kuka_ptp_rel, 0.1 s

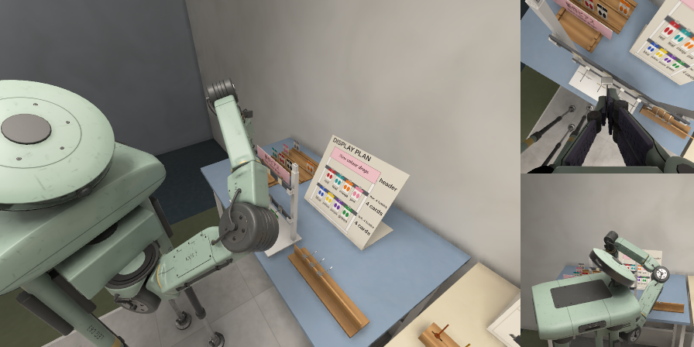R joints -23 123 -56 95 -65 106 40, 281 446 317, 6 28 -96, 100 3 7, 1. Torso joints 599. Base. Camera 681 -103 747, -44 67 -60, 86 51 -7

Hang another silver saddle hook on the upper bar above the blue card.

PTP_REL {A1 -4.10, A2 0.41, A3 -1.73, A4 -1.44, A5 -2.03, A6 0.82, A7 8.28}
GRIP(0.0)
